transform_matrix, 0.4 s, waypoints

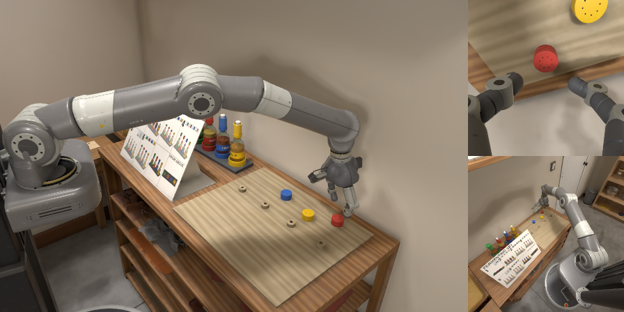R 831 -203 91, 18 1 -98, 16 99 3, 54, tips 0 -40 176, 30 125 157, 0 38 178, -30 125 157. Base. Camera 140 -897 796, 37 78 -50, 91 -42 1
matrix: -0.971 0.159 0.177 0.831 0.162 0.987 0.005 -0.203 -0.174 0.034 -0.984 0.091; gripper: 0.054; thumb: 0.000 -0.040 0.176; index: 0.030 0.125 0.157; middle: 0.000 0.038 0.178; ring: -0.030 0.125 0.157
base: 0.000 0.000 0.000

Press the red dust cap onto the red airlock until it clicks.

matrix: -0.971 0.159 0.177 0.832 0.162 0.987 0.005 -0.202 -0.174 0.034 -0.984 0.041; index: 0.030 0.124 0.157; middle: 0.000 0.037 0.178; ring: -0.030 0.124 0.157
